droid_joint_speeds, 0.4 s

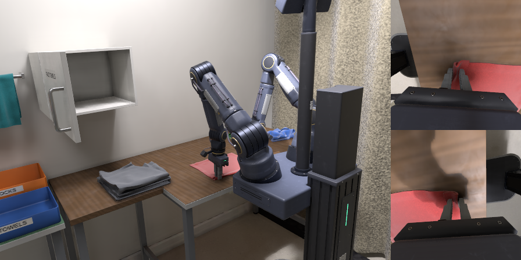R joints -18 50 -7 127 -70 16 -3, 346 -119 17, 5 -1 -100, -99 9 -5, 16. L joints -14 50 -3 122 -66 20 -19, 369 116 17, 6 0 -100, 99 -9 6, 16. Torso joints 537. Base. Camera -707 957 665, 80 -53 -28, -57 -82 -6

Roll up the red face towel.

[-0.03, 0.01, -0.04, 0.01, -0.03, -0.03, 0.05, 0.91, -0.01, 0.00, -0.02, 0.01, -0.02, -0.02, 0.02, 0.90, 0.000, 0.000, 0.000, 0.000]
